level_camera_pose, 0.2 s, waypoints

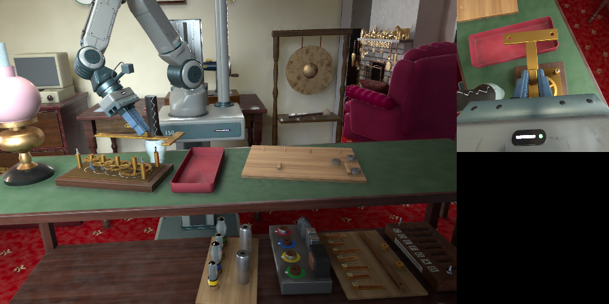R -245 251 913, 58 80 -14, -23 1 -97, 15. Base. Camera 398, -1 33 94, 100 3 0
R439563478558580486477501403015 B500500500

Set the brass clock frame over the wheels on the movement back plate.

R428564479555582484472501404000
